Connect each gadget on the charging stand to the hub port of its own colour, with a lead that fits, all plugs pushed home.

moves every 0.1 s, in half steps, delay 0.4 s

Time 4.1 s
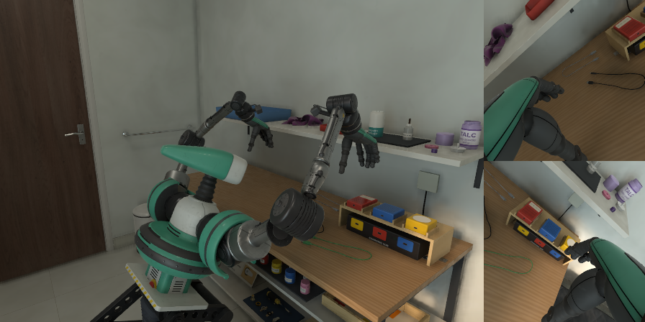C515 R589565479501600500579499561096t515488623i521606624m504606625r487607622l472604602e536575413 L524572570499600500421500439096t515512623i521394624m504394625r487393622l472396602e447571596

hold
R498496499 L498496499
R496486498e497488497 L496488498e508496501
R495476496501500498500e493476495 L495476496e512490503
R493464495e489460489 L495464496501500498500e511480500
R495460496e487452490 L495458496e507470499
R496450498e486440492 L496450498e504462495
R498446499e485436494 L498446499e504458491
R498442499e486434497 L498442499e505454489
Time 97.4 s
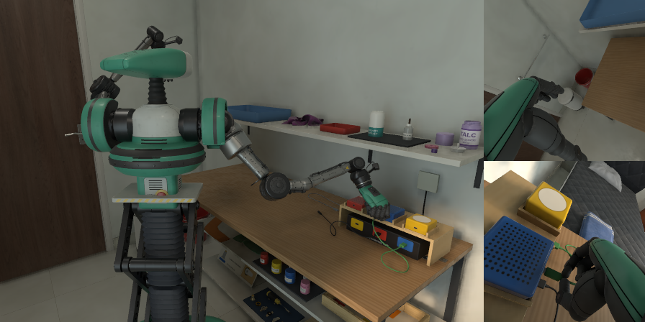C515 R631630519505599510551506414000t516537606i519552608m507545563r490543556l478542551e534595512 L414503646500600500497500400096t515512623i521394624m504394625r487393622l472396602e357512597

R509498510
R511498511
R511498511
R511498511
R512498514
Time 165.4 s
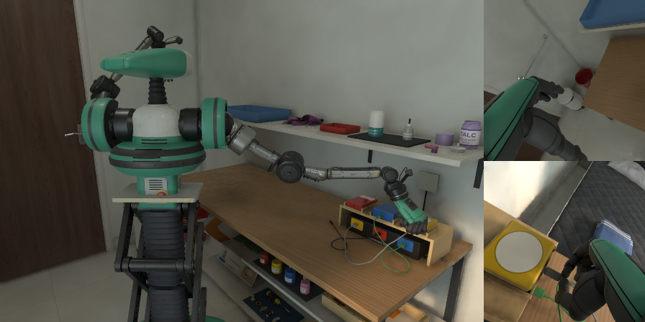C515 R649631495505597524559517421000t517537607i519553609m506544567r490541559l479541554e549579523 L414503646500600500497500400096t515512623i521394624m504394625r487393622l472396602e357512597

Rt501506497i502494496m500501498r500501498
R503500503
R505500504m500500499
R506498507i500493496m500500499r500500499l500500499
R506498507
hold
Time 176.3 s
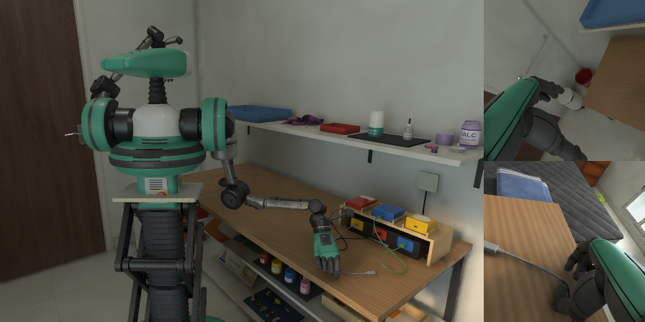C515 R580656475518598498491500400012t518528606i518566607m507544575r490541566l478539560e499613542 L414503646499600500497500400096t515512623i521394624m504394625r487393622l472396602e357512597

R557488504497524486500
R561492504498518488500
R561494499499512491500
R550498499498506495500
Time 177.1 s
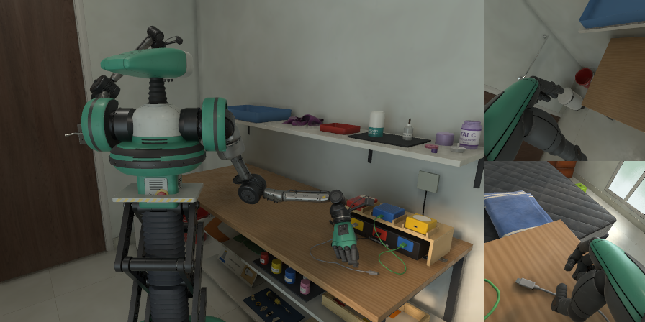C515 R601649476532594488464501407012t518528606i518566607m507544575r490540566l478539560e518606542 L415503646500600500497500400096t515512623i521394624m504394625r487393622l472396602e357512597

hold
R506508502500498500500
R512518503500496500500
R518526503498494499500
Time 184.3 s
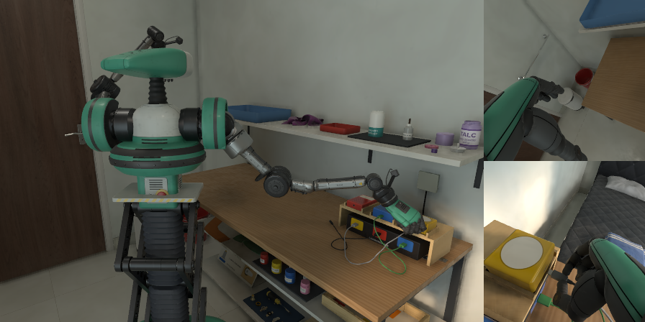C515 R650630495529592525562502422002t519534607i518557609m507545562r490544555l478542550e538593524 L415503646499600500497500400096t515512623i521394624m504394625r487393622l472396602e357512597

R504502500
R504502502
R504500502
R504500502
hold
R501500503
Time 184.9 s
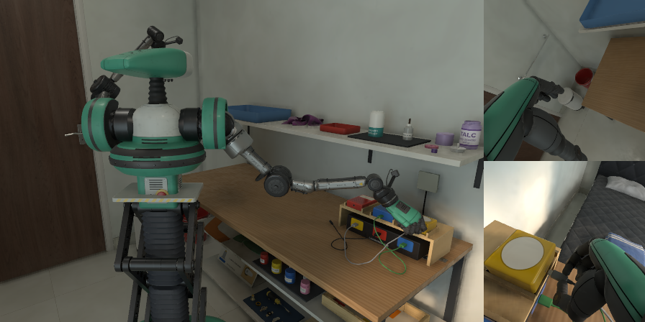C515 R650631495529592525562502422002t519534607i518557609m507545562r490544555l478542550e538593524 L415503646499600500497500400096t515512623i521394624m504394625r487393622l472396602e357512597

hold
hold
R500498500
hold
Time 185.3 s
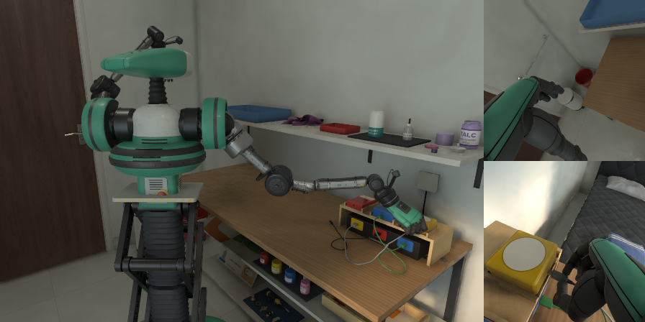C515 R651631496529592525562502422002t519534607i518557609m507545562r490544555l478542550e538592524 L415503646499600500497500400096t515512623i521394624m504394625r487393622l472396602e357512597

hold
hold
Rt500506497i502492495
R502500501
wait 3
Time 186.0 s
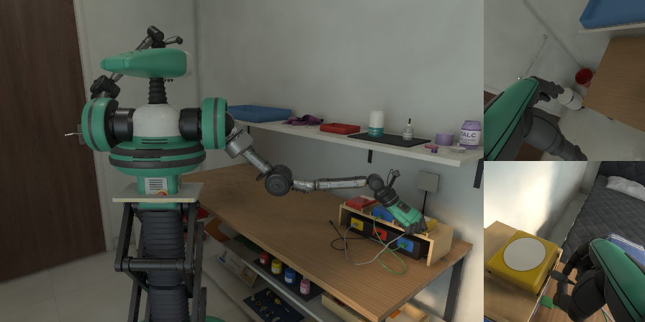C515 R651631496529592525562502422002t519534607i519557608m507545562r490544555l478542550e538592524 L415503646499600500497500400096t515512623i521394624m504394625r487393622l472396602e357512597

hold
hold
R499498502500504500500
R499498502500508500500
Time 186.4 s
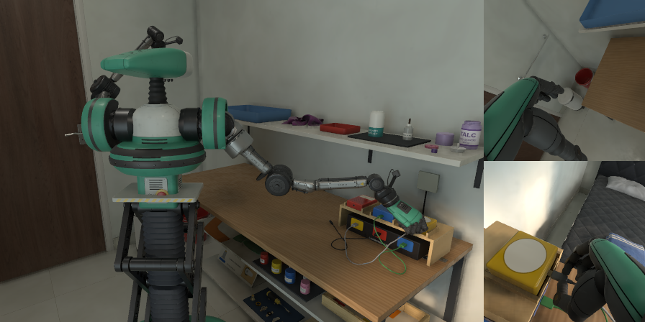C515 R651631496529592525562502422002t518534607i519557608m507545562r490544555l478542550e539592524 L415503646499600500497500400096t515512623i521394624m504394625r487393622l472396602e357512597

R499500502500508500500
R501500503500508500500
hold
hold
R504500502t500508496i501491494
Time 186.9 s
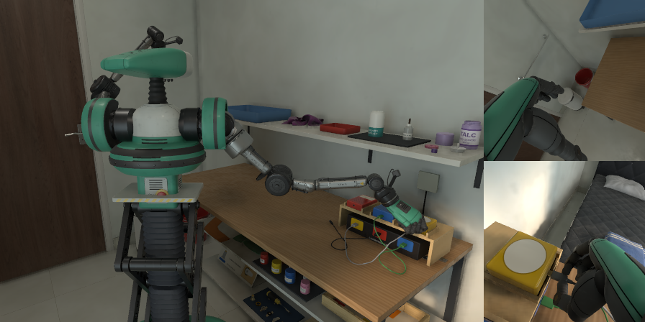C515 R651631496530592524560502420002t518534607i519557608m507545562r490544555l478542550e539592525 L415503646499600500497500400096t515512623i521394624m504394625r487393622l472396602e357512597

Rt501506497i501492495
Rt501507497
Rt501509496i502490494
Rt501510495i502489493
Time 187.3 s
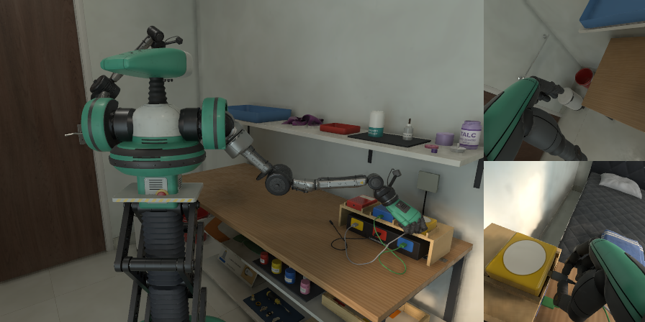C515 R651631496531592523557502418002t518534607i519557608m507545562r490544555l478542550e539592525 L414503646499600500497500400096t515512623i521394624m504394625r487393622l472396602e357512597

Rt502512494i503487492
Rt502514493i503486491
R501500503500502500500t502515492i503485490
hold
R503500503500504500500
R505500504
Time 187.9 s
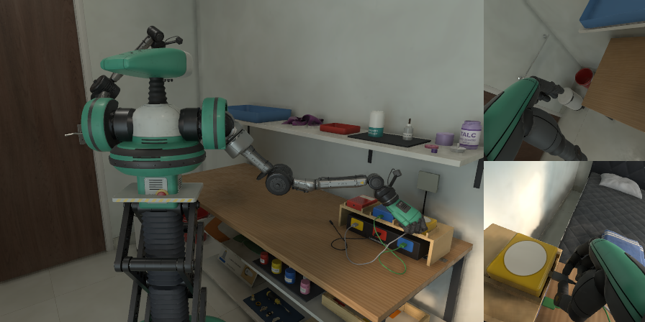C515 R652631496531592523557502418002t517534607i518557608m507545562r490544555l478542550e539592525 L414503646499600500497500400096t515512623i521394624m504394625r487393622l472396602e357512597

R504500506500504500500
R504498506
R504500506500502500500
R504500506
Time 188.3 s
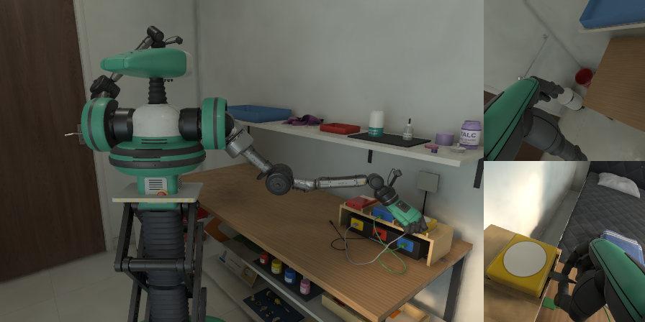C515 R652631496531592523556502417002t517534606i520557608m507545562r490544555l478542550e539592526 L414503646500600500497500400096t515512623i521394624m504394625r487393622l472396602e357512597

hold
hold
hold
hold
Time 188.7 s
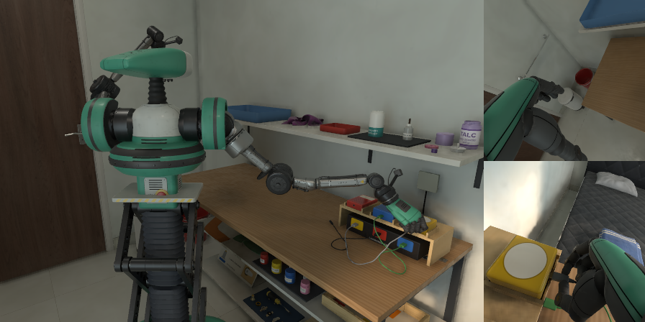C515 R652631496532592522554502416002t517534606i520557608m507545562r490544555l478542550e540591526 L414503646500600500497500400096t515512623i521394624m504394625r487393622l472396602e357512597

Rt504514492i502484489
hold
hold
hold
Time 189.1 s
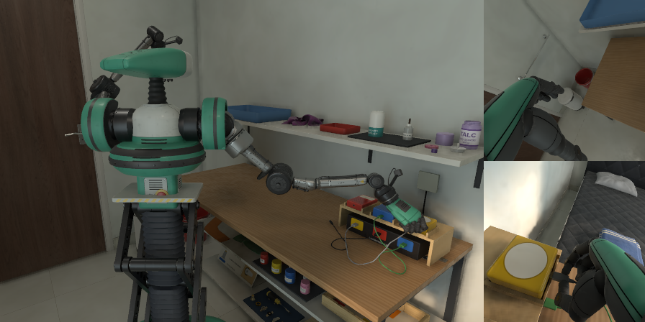C515 R652631497532592522554502416002t517534606i520557609m507545562r490544555l478542550e540591526 L414503646500600500497500400096t515512623i521394624m504394625r487393622l472396602e357512597

hold
hold
hold
R505502504500502500500
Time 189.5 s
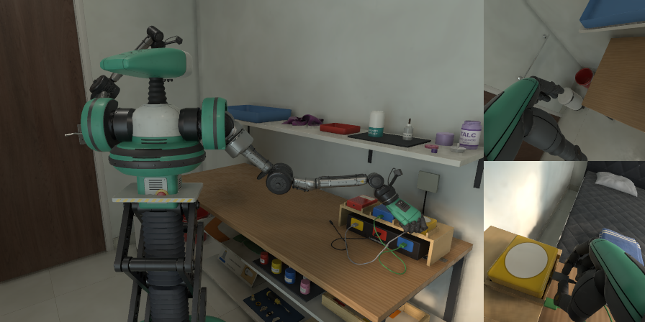C515 R652631497532592522554502416002t518534606i519557608m507545562r490544555l478542550e540591526 L414503646500600500497500400096t515512623i521394624m504394625r487393622l472396602e357512597

R505500504500504500500
R506500507500506500500
R508500508500506500500
R508502508500504500500
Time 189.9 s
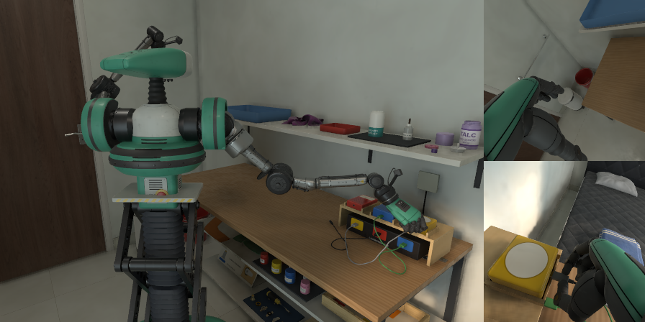C515 R652631497532592522554502416002t518534606i519557608m507545562r490544555l478542550e540591526 L414503646500600500497500400096t515512623i521394624m504394625r487393622l472396602e357512597

R510500508500504500500
hold
hold
hold
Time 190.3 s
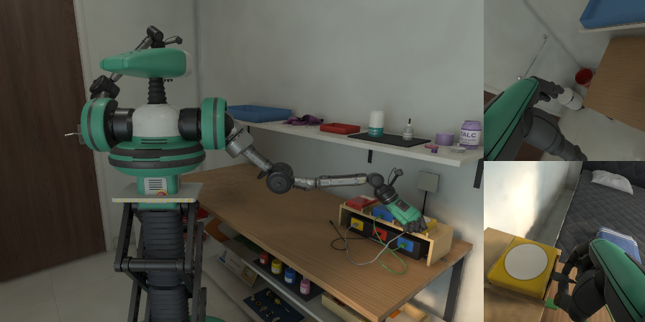C515 R652631497533592521551502414002t517534606i519557608m507545562r490544555l478542550e540591527 L414503646500600500497500400096t515512623i521394624m504394625r487393622l472396602e357512597

hold
hold
hold
R503500503t502507497i501492495
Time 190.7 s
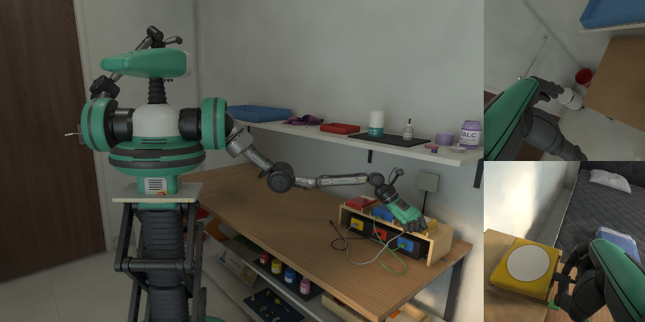C515 R653631497533592520550502413002t517534606i519557608m507545562r490544555l478542550e541590527 L414503646500600500497500400096t515512623i521394624m504394625r487393622l472396602e357512597

R501500503t499500500i500499500
R499502502t500499500i500501500
R498502499t500498500i500502500
R496502498t501497501i500502500
R492502494t500497500i500502500
R487504490i500503500
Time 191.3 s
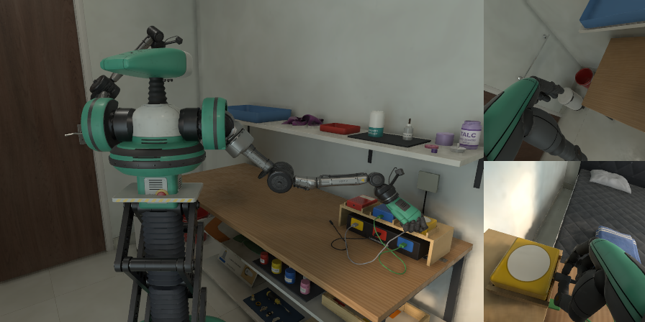C515 R653631498533592520550502413003t517534606i519558609m507545562r490544555l478542550e540590527 L414503646499600500497500400096t515512623i521394624m504394625r487393622l472396602e357512597

R482504486t500500499i499504499m500499502r500499502l500499501
R486504488t500501500m500498507r500499504l500499503
R490502494i499501499m500498507r500498507l501498506
R494502498m500499507r500499504l501499504
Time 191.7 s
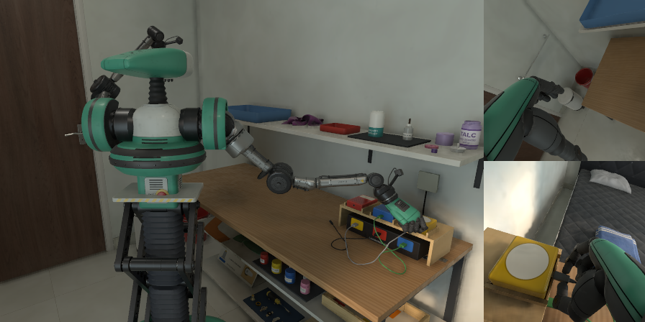C515 R651631497533592521550502413008t517530606i519561609m507545562r490544555l478542550e539592527 L415503646499600500497500400096t515512623i521394624m504394625r487393622l472396602e357512597

Rm500500505
Rr500500502l500500502
Rt500503500i500498500m499501502r500499505l500499504
Rt500505500i500495500r500499504
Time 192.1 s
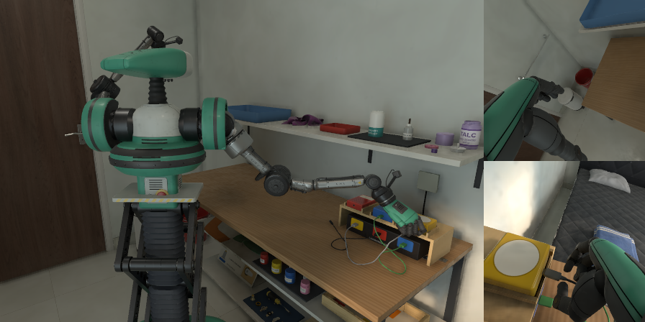C515 R649632495533592520550502413007t517531606i518563608m507543570r490541562l478540556e537594527 L415503646499600500497500400096t515512623i521394624m504394625r487393622l472396602e357512597

Rm500500501
Ri500495500
Ri500495500
Rt500501500i500495500
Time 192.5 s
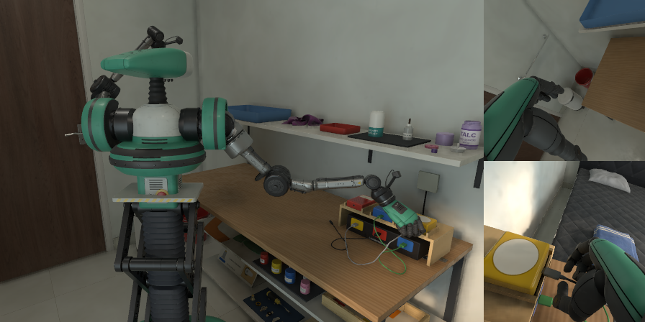C515 R649632495533592520550502413004t517534606i518561608m506544574r490541566l478539559e537594527 L415503646499600500497500400096t515512623i521394624m504394625r487393622l472396602e357512597

Rt500502500i500495500
Rt500503500i500495500
Rt501501499i501497499
Rt501507496i501493495m500500498r500500498l501500498
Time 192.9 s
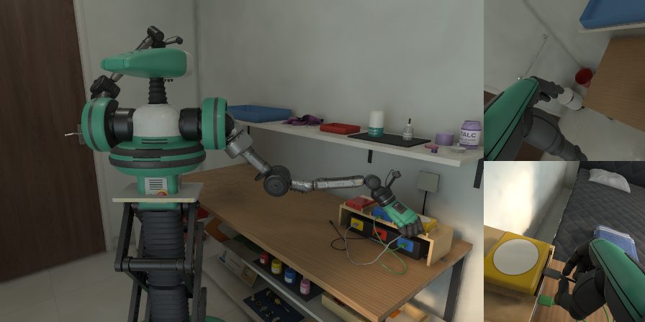C515 R649632495533592520550502413000t517536606i519555608m506543574r490541566l478539560e537594527 L415503646499600500497500400096t515512623i521394624m504394625r487393622l472396602e357512597

Rt502511494i503489493m500500497r500500497
Rt501512494i502489493m500500497l501501497
Rm500500497r500500497
Rm500500497r500500497l501500498
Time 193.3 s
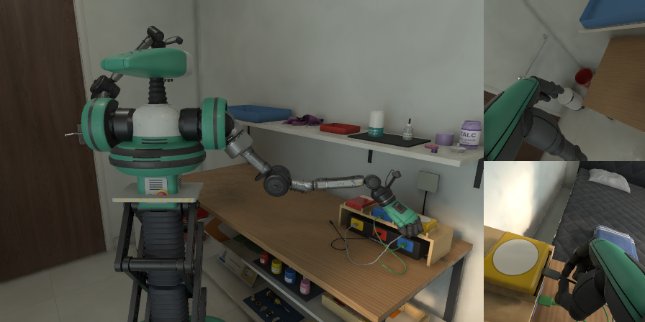C515 R649632495533592520550502413000t517537606i519553608m507543574r490541565l479539559e537594527 L415503646499600500497500400096t515512623i521394624m504394625r487393622l472396602e357512597

Rm500500497l500500498
Rm500500497r500500497l500500498
hold
Rm500500497r499501497l500501498
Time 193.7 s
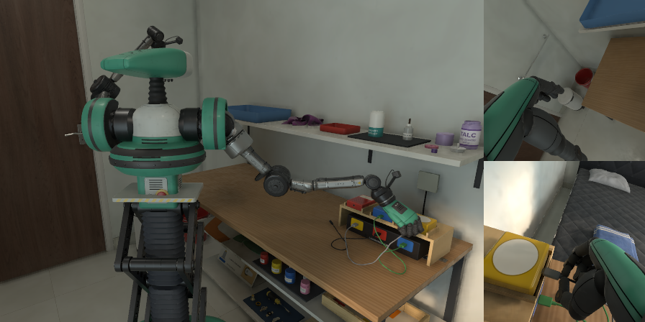C515 R649632495533592520550502413000t518538606i520552608m507543569r491540561l479540556e537594527 L415503646499600500497500400096t515512623i521394624m504394625r487393622l472396602e357512597

hold
R504498502
R505498504m500501498r500501498l500501498
R507498505
R508500508
hold
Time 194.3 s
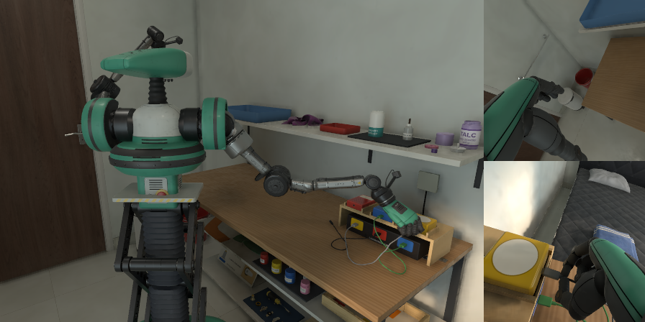C515 R649632495533592520550502413000t518538606i520552608m507543565r490541558l479541553e538593527 L415503646499600500497500400096t515512623i521394624m504394625r487393622l472396602e357512597

R510498508
R511498511
R512498512
R511500511
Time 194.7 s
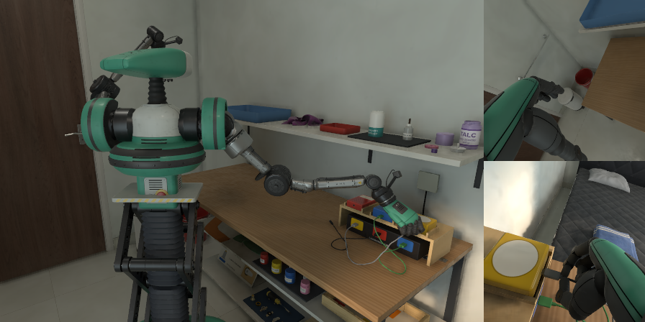C515 R649632495533592520549502413000t517538606i520553608m507544563r490542556l478542551e538593527 L414502646500600500497500400096t515512623i521394624m504394625r487393622l472396602e357512597

hold
R511498511
hold
hold
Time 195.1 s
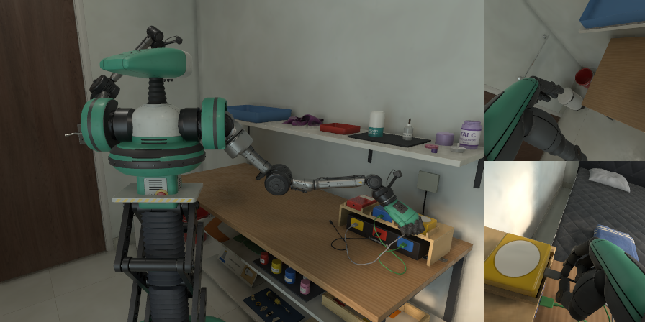C515 R650632495533592520549502413000t517538606i520553608m507544563r490542556l478542551e539592527 L414502646500600500497500400096t515512623i521394624m504394625r487393622l472396602e357512597

R508500508t502509495i501491494r500501500l500500501
R506500507t501502498i500498497m500499505r500500503l501498502
R502500505t501494501i499509500m500499509r500498508l501498504
R499500502t501490501i499512501m500500506r500498506l501498507
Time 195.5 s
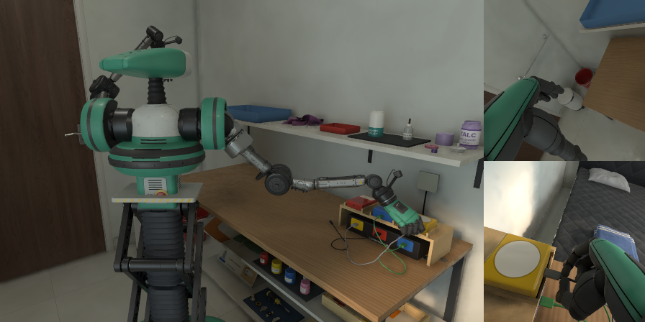C515 R650632495533592521549502413000t517538606i520553608m507544563r490542556l478542551e539592527 L414502645500600500497500400096t515512623i521394624m504394625r487393622l472396602e357512597

R499498502t501489501i498511501m500500506
R498498499t501493501r500500502
R497494497t500498500i499501500r500500502l500500502
R493490497t500499500i500501500r500500502
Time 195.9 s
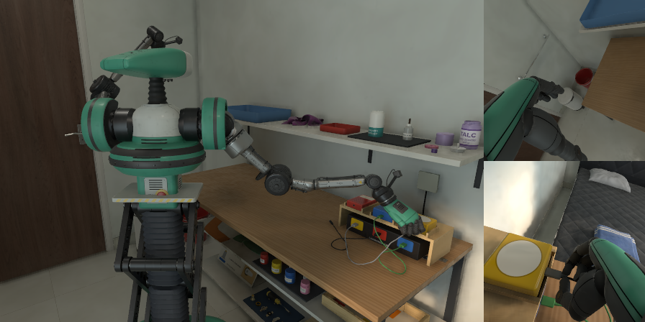C515 R650632496533592521550502413003t517534606i519561607m507543570r490540562l479539556e538593527 L414503646499600500498500400096t515512623i521394624m504394625r487393622l472396602e357512597

R483482499500498500500r500500502
R469474507500494500500
R448468526500490500500
R430468549500484500500
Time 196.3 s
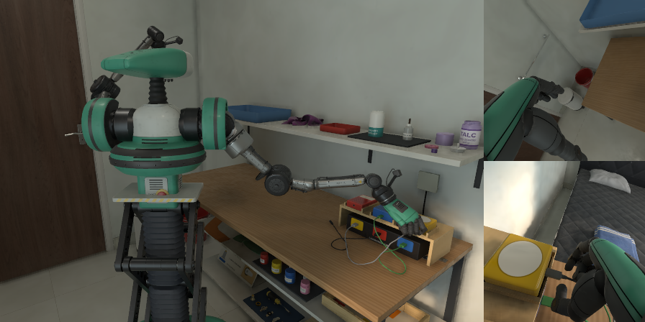C515 R650631495533592520550502413012t518527606i517566608m507543574r490540565l479539560e538593527 L414503646499600500497500400096t515512623i521394624m504394625r487393622l472396602e357512597

R420478573501482498500e427554530
R417490585501480498500
R419506592502480501500
R424514594502480501500
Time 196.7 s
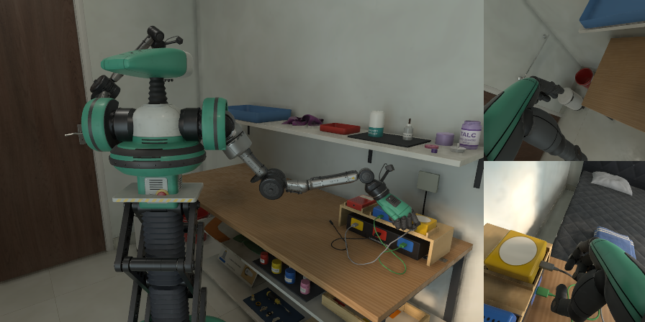C515 R640625500532592522555501416013t518527606i517567608m507543574r490540566l479539560e530600531 L415503646499600500497500400096t515512623i521394624m504394625r487393622l472396602e357512597

R429526594502480501500
R431536595503480499500
R433546594503480499500
R438554593500482500500
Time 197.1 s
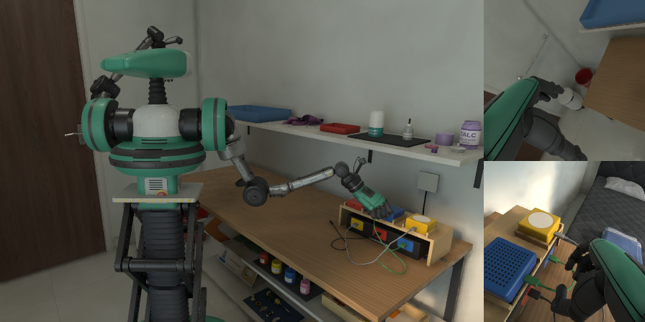C515 R623625520529592527566501425013t518527606i517567608m507543574r490540566l479539560e514609538 L414503646499600500497500400096t515512623i521394624m504394625r487393622l472396602e357512597

R444560589500484500500
R451564588503484499500e432506496
R459566578503484499500e449508466
R470564563502486501500e469508450
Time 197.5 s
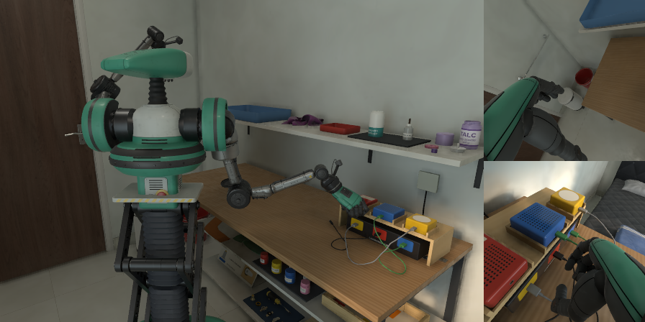C515 R611633536527592530574500433013t518527606i517567608m507543574r490540566l479539560e497613544 L414503646499600500497500400096t515512623i521394624m504394625r487393622l472396602e357512597

R482552543e486506460
R494536526502496501500e498504473
R500518511500498500500
hold
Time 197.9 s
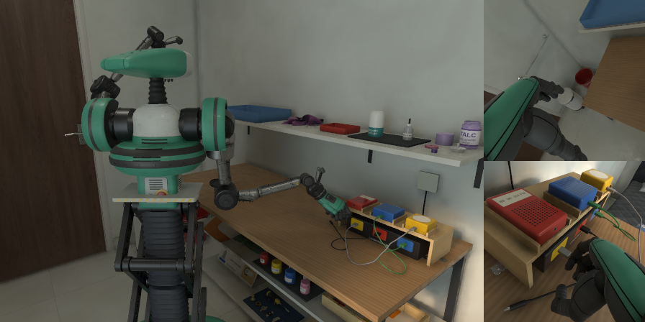C515 R603646552524591533581500441013t518527606i517567608m507543574r490540566l479539560e487614540 L414503646499600500497499400096t515512623i521394624m504394625r487393622l472396602e357512597

hold
hold
hold
R503506503e505500493
